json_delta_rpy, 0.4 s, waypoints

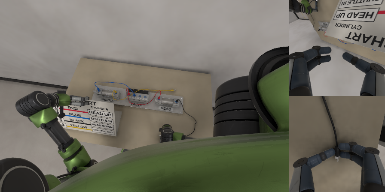R 148 -179 851, -14 9 -99, -82 55 16, 8, tips 0 -13 128, 12 12 131, -12 13 131. L 428 178 1180, 7 -72 -69, 62 57 -53, 25, tips 0 22 130, 12 -21 130, -12 -21 130. Base. Head -19 67. Camera 86 -19 1823, 38 -13 -92, -32 -95 0

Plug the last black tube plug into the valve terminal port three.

{"right": {"position": {"x": -0.4, "y": 0.0, "z": 13.4}, "rotation": {"roll": 0.0, "pitch": 0.1, "yaw": 0.0}, "grip": 0.00, "thumb": {"thumb_x": 0.0, "thumb_y": 6.9, "thumb_z": -3.0}, "index": {"index_x": 0.0, "index_y": -5.0, "index_z": -2.8}, "middle": {"middle_x": 0.0, "middle_y": -5.9, "middle_z": -2.5}}, "left": {"position": {"x": 0.4, "y": -0.3, "z": 0.1}, "rotation": {"roll": 0.0, "pitch": 0.1, "yaw": 0.0}, "thumb": {"thumb_x": 0.0, "thumb_y": 0.2, "thumb_z": 0.1}, "index": {"index_x": 0.0, "index_y": 0.2, "index_z": -0.1}, "middle": {"middle_x": 0.0, "middle_y": -0.1, "middle_z": -0.1}}}
